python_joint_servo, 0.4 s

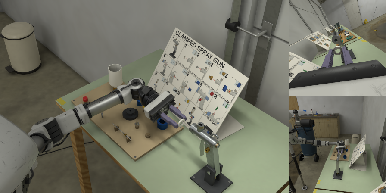R joints -37 61 70 74 -143 -76 -87, 789 -195 150, -25 -97 -3, -94 25 -23, 29. Torso joints 631. Base. Camera -17 -603 1030, 63 43 -65, 56 -83 -1
arm.servo_j([-0.649, 1.072, 1.217, 1.292, -2.488, -1.329, -1.512])
arm.gripper.move(0.029)
torso.move(0.631)
base.move(0.000, 0.000, 0.000)

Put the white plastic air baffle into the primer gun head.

arm.servo_j([-0.633, 1.043, 1.195, 1.318, -2.477, -1.300, -1.536])
arm.gripper.move(0.000)
torso.move(0.632)
